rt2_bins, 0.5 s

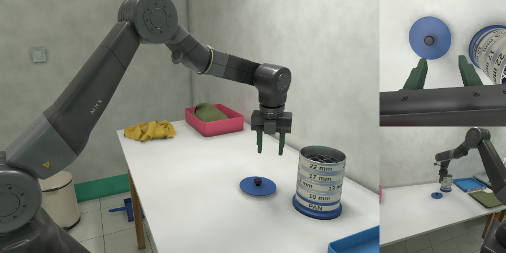R 698 -232 157, 13 5 -99, 33 -94 0, 50. Base. Camera -54 -565 520, 71 62 -33, 64 -76 -5

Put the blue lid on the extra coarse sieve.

0 126 156 69 133 111 128 137 128 128 128
